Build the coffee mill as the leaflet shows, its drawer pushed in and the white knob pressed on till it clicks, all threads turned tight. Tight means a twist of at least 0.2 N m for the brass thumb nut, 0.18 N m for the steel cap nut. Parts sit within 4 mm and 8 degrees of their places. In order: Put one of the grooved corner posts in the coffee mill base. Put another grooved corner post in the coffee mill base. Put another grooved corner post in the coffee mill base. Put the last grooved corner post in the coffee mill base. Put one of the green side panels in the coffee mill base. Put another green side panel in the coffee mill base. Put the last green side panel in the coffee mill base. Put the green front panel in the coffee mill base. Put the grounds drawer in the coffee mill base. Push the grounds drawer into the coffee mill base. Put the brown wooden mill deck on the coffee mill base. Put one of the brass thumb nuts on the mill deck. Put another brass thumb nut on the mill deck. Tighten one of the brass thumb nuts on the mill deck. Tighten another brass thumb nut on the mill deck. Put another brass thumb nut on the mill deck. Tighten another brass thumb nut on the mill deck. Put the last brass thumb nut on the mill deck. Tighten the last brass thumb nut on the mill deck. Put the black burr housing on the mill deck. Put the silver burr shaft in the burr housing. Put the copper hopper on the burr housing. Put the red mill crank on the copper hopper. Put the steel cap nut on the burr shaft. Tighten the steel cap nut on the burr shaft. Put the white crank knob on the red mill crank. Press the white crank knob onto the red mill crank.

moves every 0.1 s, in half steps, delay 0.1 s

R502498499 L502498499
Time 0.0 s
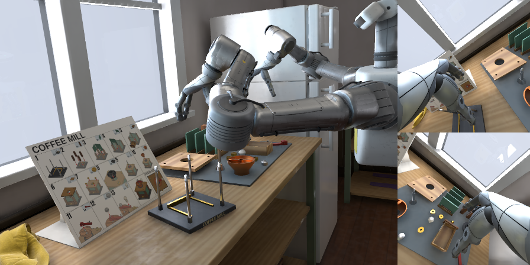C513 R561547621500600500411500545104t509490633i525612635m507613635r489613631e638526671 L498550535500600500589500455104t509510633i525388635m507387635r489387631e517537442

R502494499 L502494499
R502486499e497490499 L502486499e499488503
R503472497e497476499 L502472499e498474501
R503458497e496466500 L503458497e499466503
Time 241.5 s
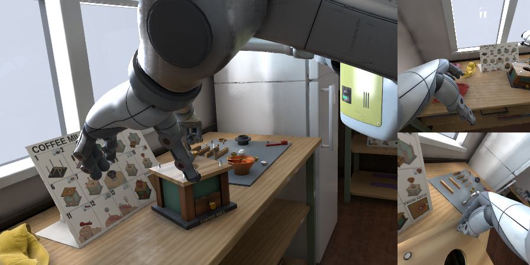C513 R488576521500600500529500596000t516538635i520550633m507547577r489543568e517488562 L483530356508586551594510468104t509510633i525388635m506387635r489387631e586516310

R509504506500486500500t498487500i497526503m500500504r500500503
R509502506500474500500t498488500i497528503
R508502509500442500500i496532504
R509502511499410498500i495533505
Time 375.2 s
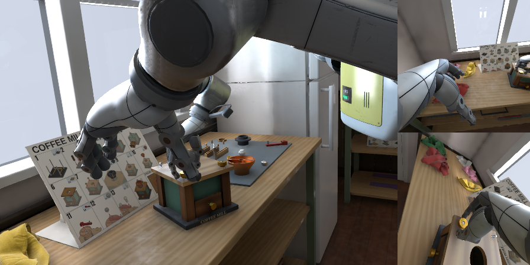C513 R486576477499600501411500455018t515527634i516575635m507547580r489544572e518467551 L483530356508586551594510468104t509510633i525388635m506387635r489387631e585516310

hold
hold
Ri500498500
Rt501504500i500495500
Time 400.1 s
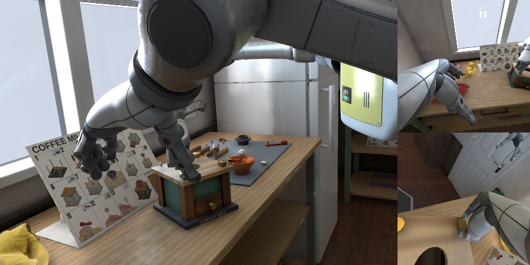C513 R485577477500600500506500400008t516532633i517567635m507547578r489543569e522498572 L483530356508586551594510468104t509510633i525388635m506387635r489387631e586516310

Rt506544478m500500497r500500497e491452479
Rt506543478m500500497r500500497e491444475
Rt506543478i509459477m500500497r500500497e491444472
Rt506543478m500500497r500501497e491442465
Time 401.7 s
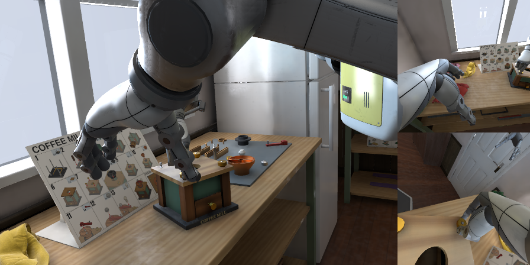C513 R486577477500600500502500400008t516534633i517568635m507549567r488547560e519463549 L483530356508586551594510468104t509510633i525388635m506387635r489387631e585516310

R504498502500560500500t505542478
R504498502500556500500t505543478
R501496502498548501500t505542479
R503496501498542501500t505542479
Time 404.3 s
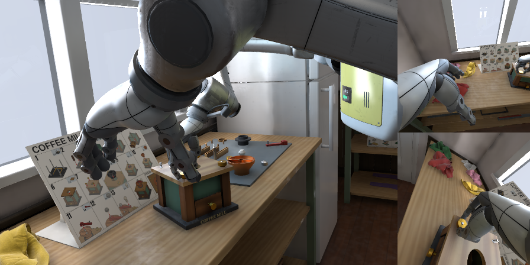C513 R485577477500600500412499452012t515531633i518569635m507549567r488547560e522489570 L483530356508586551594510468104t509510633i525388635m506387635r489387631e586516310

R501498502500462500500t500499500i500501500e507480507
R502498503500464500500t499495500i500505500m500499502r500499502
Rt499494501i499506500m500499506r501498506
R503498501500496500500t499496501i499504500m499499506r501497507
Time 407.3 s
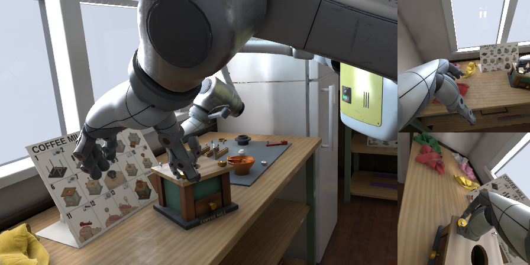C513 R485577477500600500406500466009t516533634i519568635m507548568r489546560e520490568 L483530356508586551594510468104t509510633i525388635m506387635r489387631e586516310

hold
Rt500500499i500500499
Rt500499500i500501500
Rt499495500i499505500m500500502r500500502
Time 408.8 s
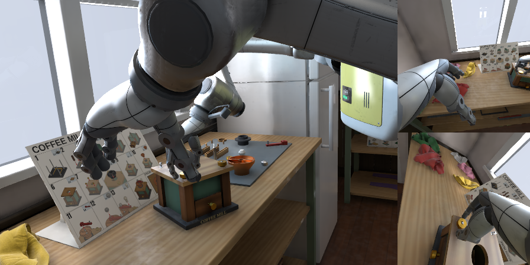C513 R486576477500600500405500468020t514525634i516576636m507547580r489544571e520490568 L483530356508586551594510468104t509510633i525388635m506387635r489387631e585516310

hold
Ri500502500
hold
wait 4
R502490503
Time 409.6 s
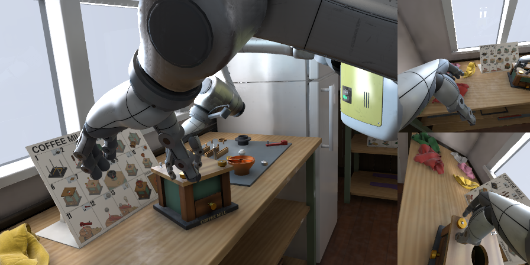C513 R486576477500600500405500468030t513519634i516583636m507547580r489544571e520490568 L483530356508586551594510468104t509510633i525388635m506387635r489387631e585516310

R506468508500496500500
R511450524500488500500
R522446558500472500500e554448567
R531454585500456500500e581446593
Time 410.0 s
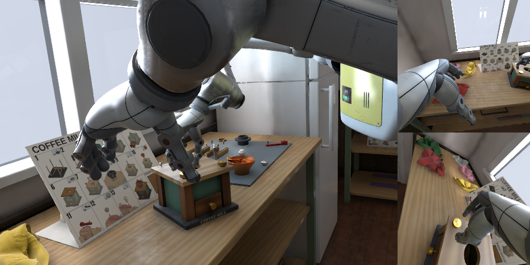C513 R487569481500600500408500461030t513519634i516583636m507547580r489544571e522485571 L483530356508586551594510468104t509510633i525388635m506387635r489387631e585516310

R536462601500446500500e599446598
R539466606500444500500e605438581
R539468606499444498500
R534470595499448498500
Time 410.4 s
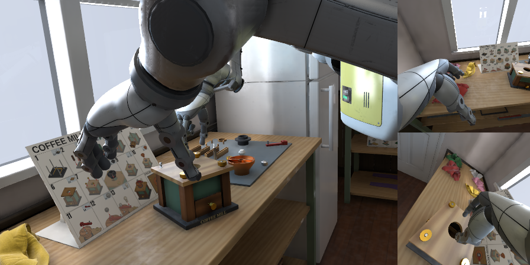C513 R495562502499600501429500429030t513519634i516583636m507547580r489544571e543474590 L483530356508586551594510468104t509510633i525388635m506387635r489387631e585516310

R524478568499462498500
R516484545501476497500e526436485
R512490535502482499500e512440475
R513490534502482499500e504430459
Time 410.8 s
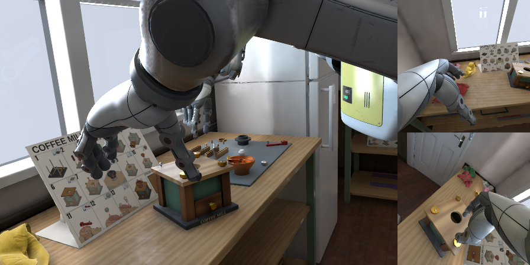C513 R499557515499600499450499414030t513519634i516583636m507547580r489544571e557459594 L483530356508586551594510468104t509510633i525388635m506387635r489387631e585516310

R512490535503484501500e511462483
R516488542503480501500e532524534
R526482564503466498500e554566567
R535474585501454497500e562566564
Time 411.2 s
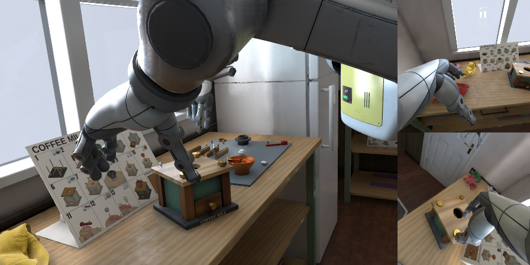C513 R502555523498600500463499407030t513519634i516583636m507547580r489544571e562454594 L483530356508586551594510468104t509510633i525388635m506387635r489387631e585516310

R539470594501448497500e557546546
R538468597501446497500e545528528
R538466600501444497500e537518519
R537468598501444497500e525510512
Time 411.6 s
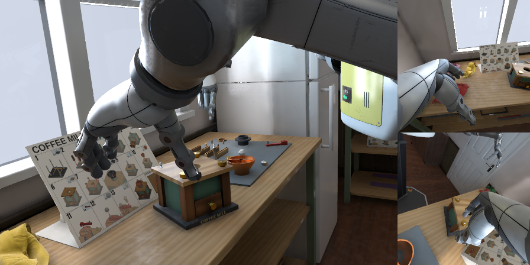C513 R509549544498600499500499400030t513519634i516583636m507547580r489544571e576465606 L483530356508586551594510468104t509510633i525388635m506387635r489387631e585516310

R532474584502454499500e513504506
R524480565503466498500
R514488539503480498500
R506496516502492496500
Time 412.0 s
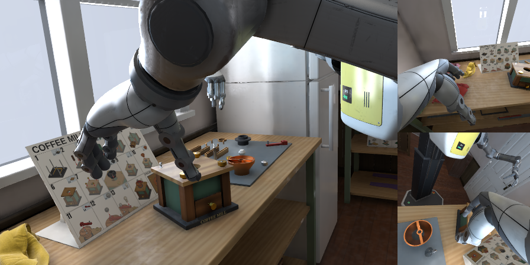C513 R515544560498600499530499405030t513519634i516583636m507547580r489544571e583467608 L483530356508586551594510468104t509510633i525388635m506387635r489387631e585516310

hold
hold
hold
hold
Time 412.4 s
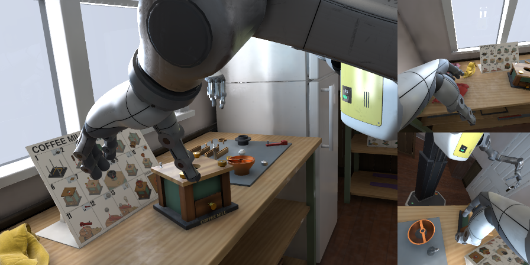C513 R515544560500600500532500405030t513519634i516583636m507547580r489544571e582467608 L483530356508586551594510468104t509510633i525388635m506387635r489387631e585516310

R502500499
hold
R499500498
R498502497502498499500e487506499
R497502495e486512500
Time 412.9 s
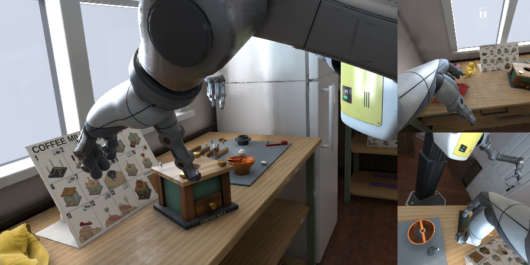C513 R515544560500600500532500405030t513519634i516583636m507547580r489544571e581467608 L483530356508586551594510468104t509510633i525388635m506387635r489387631e585516310

R497504492e486512500
R496504491500500500500e486512500
R496504491502498499500e484514501
R494506492e481518501
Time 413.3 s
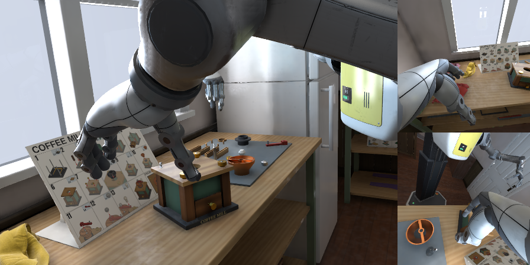C513 R514545558501600501533500406030t513519634i516583636m507547580r489544571e579469608 L483530356508586551594510468104t509510633i525388635m506387635r489387631e585516310

R493508490e482520502
R495510489499500498500e482522502
R497510488e482526502
R497510488499500498500e482530502
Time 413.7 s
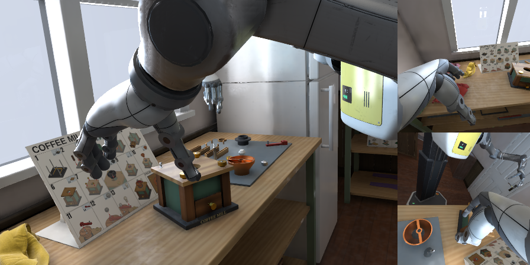C513 R512547556502600501534500406030t513519634i516583636m507547580r489544571e576473609 L483530356508586550594510468104t509510633i525388635m506387635r489387631e585516310

R497510488e486534504
R497512488496502498500e487538506
R498512489e490540507
R497512492496504501500e496542508
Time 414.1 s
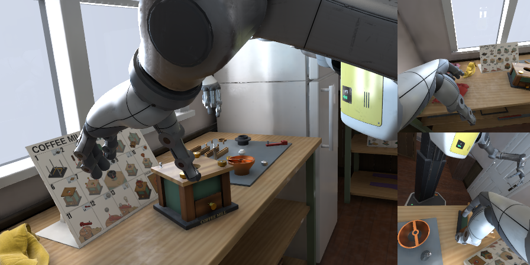C513 R511550553504600500533498406030t513519634i516583636m507547580r489544571e574480610 L483530356508586551594510468104t509510633i525388635m506387635r489387631e585516310

R500512493494506499500e498546508
R502512496494508499500e504548509
R503512501494508499500e509552511
R504510507494510499500e511552509
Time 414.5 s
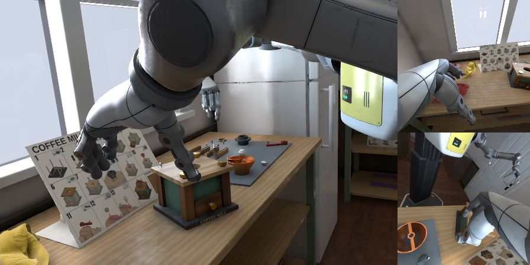C513 R510553552505600496529495404030t513519634i516583636m507547580r489544571e575489612 L483530356508586551594510468104t509510633i525388635m506387635r489387631e585516310

R505508511496512501500e518548509
R508508516496514501500e527550511
R512506521496514501500e529550512
R513504527496516501500e535546513
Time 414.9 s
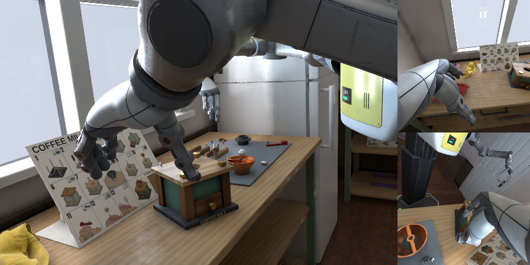C513 R511555554504600492520491402030t513519634i516583636m507547580r489544571e579499614 L483530356508586551594510468104t509510633i525388635m506387635r489387631e585517310

R515504533496518501500e540546509 Le494504502
R517502539496520501500e547542509
R521498542497520499500e545536506
R524496547499520498500e547534505
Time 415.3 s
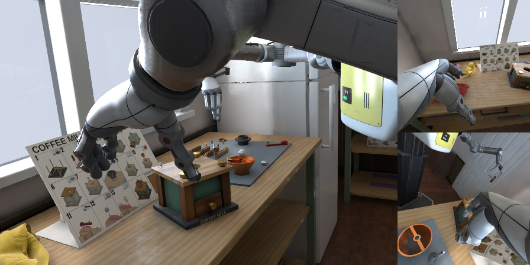C513 R514556562502599488506488401030t513519634i516583636m507547580r489544571e589507617 L483530356508586551594510468104t509510633i525388635m506387635r489387631e585517310

R526494553502522499500e551526504
R528496553502524499500e555522504
R529490555503522501500e554516502
R532488555504522499500e556510501
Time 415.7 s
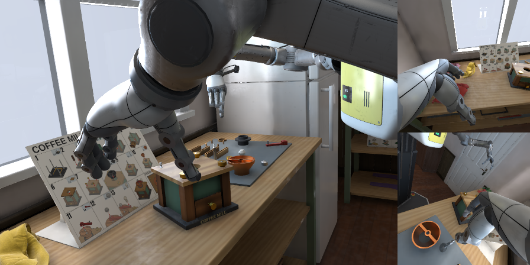C513 R519555573501599488489488401030t513519634i516583636m507547580r489544571e602513618 L483530356508586551594510468104t509510633i525388635m506387635r489387631e585516310

R535486556504522499500e550500500
R534486554504520499500e550494500
R534484552506520498500e542492498
R535480549506518498500e544490497
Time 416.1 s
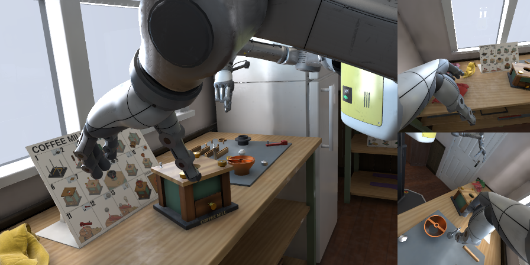C513 R526552585499600491473491404030t513519634i516583636m507547580r489544571e614515618 L483530356508586551594510468104t509510633i525388635m506387635r489387631e585517310

R533480545506518498500e544486497
R531480542506516498500e537482497
R530482538506514498500e534484497
R527482533506512498500e527484497
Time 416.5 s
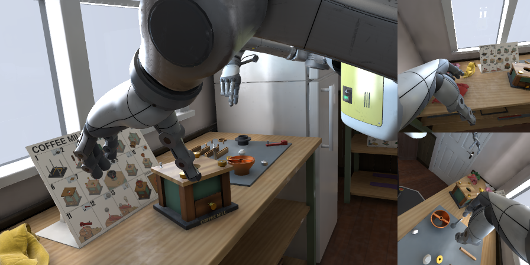C513 R533548595499600495461495408030t513519634i516583636m507547580r489544571e624513617 L483530356508586551594510468104t509510633i525388635m506387635r489387631e585517310

R523484528506512498500e519486497
R521486524506510498500e519488497
R518488519503508498500e518488498
R513490513502504499500e509490499
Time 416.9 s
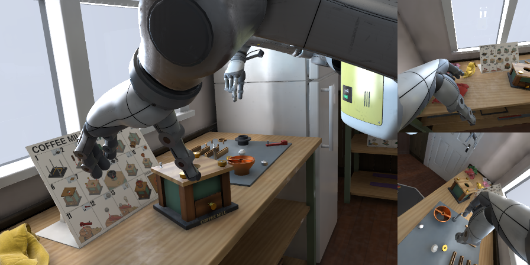C513 R538545601500600499453499412030t513519634i516583636m507547580r489544571e631510616 L483530356508586551594510468104t509510633i525388635m506387635r489387631e585516310

R510492508502502499500e504494499
Re500496500
hold
hold
hold
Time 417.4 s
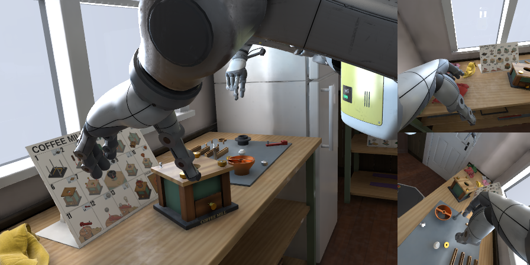C513 R539544603500600500452500413030t513519634i516583636m507547580r489544571e632509616 L483530356508586550594510468104t509510633i525388635m506387635r489387631e585516310

hold
hold
hold
R503498498
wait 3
R497522502501502502500
R490548507
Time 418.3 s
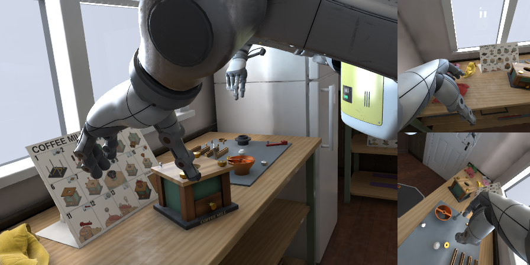C513 R539544603500600500452500412030t513519634i516583636m507547580r489544571e632509616 L483530356508586550594510468104t509510633i525388635m506387635r489387631e585516310

R483572511e489504502
R478590514
R477600516
R477600513
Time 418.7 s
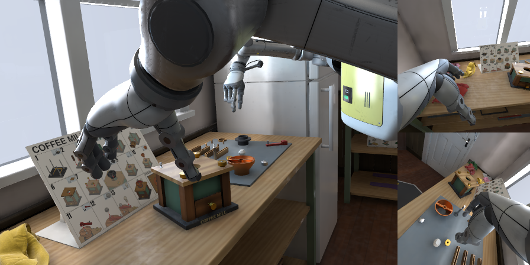C513 R535559605500600500451500413030t513519634i516583636m507547580r489544571e630511616 L483530356508586550594510468104t509510633i525388635m506387635r489387631e585517310

R477602513e466522503
R478600514
R478600514
R477598513
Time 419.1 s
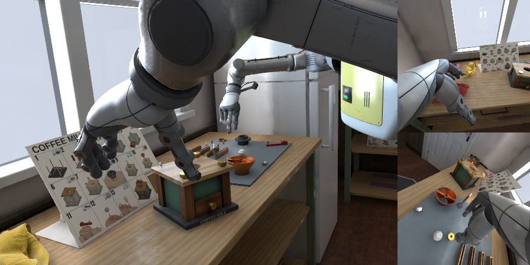C513 R530581608500600499451500413030t513519634i516583636m507547580r489544571e623517617 L483530356508586550594510468104t509510633i525388635m506387635r489387631e585516310

R481580511
R486558507
R495530503503500501500
R500508500
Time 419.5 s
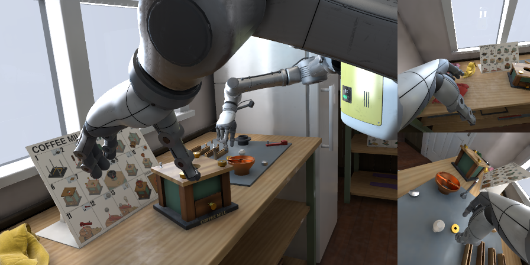C513 R525598610500600499451500413030t513519634i516583636m507547580r489544571e617528616 L483530356508586550594510468104t509510633i525388635m506387635r489387631e585516310

hold
hold
R502508499t500502500i500498500
R503518501t501506500i500495500
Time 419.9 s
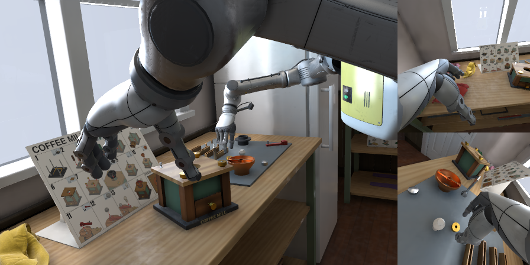C513 R525600611500600501451501413030t513519634i516583636m507547580r489544571e617528615 L483530356508586550594510468104t509510633i525388635m506387635r489387631e585516310

R504528499498500501500t501505500i500495500
R504534499t501504500i500495500
R502532499t500504499i500494499e492516496
R502522499t501519496i502480495m500500498r500500498
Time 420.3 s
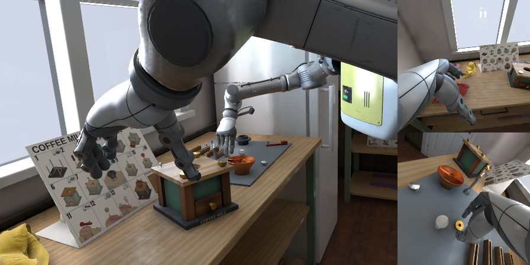C513 R526606611500600500451500413022t514524634i516578636m507547580r489544571e616532614 L483530356508586550594510468104t509510633i525388635m506387635r489387631e585516310

R503510501t500501500i499500500m500500501r500500501
Ri499506501r500500501
Rt499494501i499508501
Ri500503501
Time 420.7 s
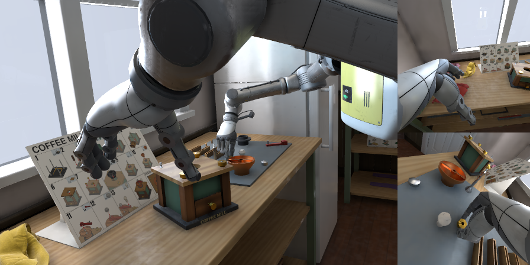C513 R526609611500600500451500413015t515528634i516573635m507547580r489544571e616534614 L483530356508586550594510468104t509510633i525388635m506387635r489387631e585516310

Rt500501500i500499500
Rt501505500i500495500
Ri500494500
Rt501504500i500495500
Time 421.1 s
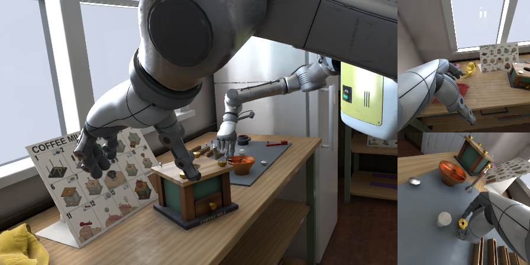C513 R526609611500600500451500413017t515527634i516575635m507547581r489544572e616534614 L483530356508586550594510468104t509510633i525388635m506387635r489387631e585516310

Rt500503500i500494500
Rt500503501i500494500
Rt500501500i500497499
R502500499t500506498i501493498m500500498r500500498
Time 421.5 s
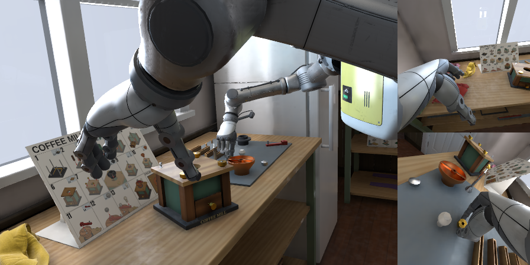C513 R526609611500600500451500413011t515531634i516569636m507547581r489544572e616534614 L483530356508586550594510468104t509510633i525388635m506387635r489387631e585516310

Rt501512496i502489496m500500496r500500497
Rt501514496i502487496r500500497
R502494499t501515496i502486496m500500496r500500497
R501472497t501514496m500500497r500500497
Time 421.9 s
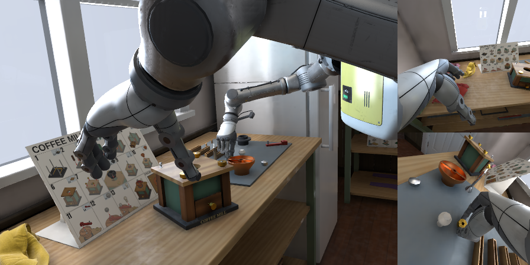C513 R526609611500600500451500413009t515532634i517568635m507547577r489544569e616534614 L483530356508586550594510468104t509510633i525388635m506387635r489387631e585516310

R496450491500502500500t501514496m500500497r500500497
R484432470500506500500t501514496m500500497r500500497
R473426446500512500500t501514497m500500497r500501497
R463426431500516500500t501514497m500500497r500501497
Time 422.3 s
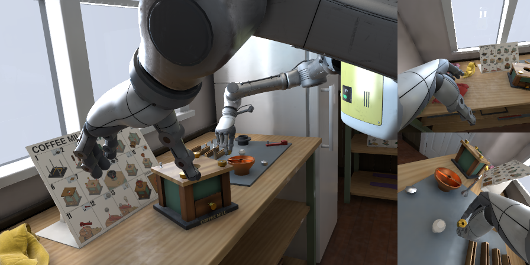C513 R524600608500600500449500414009t516532634i516568635m507547573r489544565e616528615 L483530356508586550594510468104t509510633i525388635m506387635r489387631e585516310

R459432424500518500500t501514496m500500497r500501497
R457436421498518501500t501514496m500500497r500501498e477460508
R457438421498518501500t501514496m500501498
R458440420498520501500t501514496m500501498r500502499
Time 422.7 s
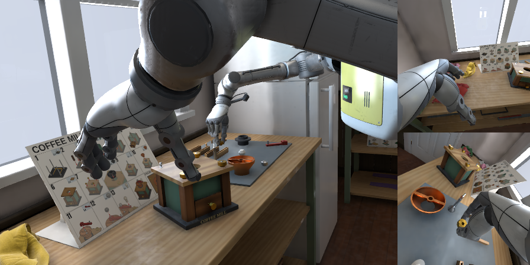C513 R515585592500600501439501421009t516532634i516568636m507547570r489545561e614519617 L483530356508586550594510468104t509510633i525388635m506387635r489387631e585516310

R456444416499520503500t501514496m500501499
R454456413499520503500t501514496
R450468411498522501500t501513496
R448480407498522501500t501514496
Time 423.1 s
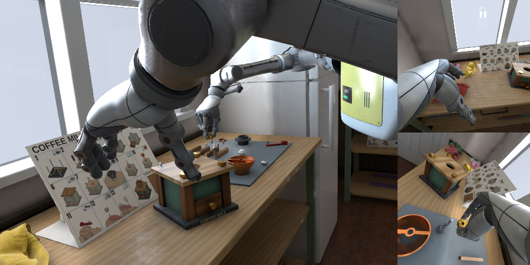C513 R505574574500600501428501431010t516532634i516568636m507548568r489547560e605513618 L483530356508586550594510468104t509510633i525388635m506387635r489387631e585516310

R448486405498522501500t501514496e426570482
R448488405499522503500t501514496e416584472
R447488403499522503500t501514496
R447488403499522503500t501514496
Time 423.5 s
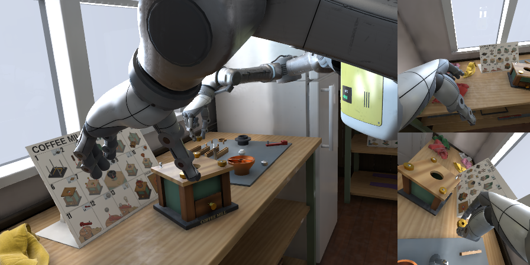C513 R494571554500600500417501444010t516532634i516568636m507548568r489547560e589526615 L483530356508586550594510468104t509510633i525388635m506387635r489387631e585516310

R448488405501522502500t500514496
R450488404500522500500t500514496
R450488404498522501500t500514496
R449488406499522503500t500514496
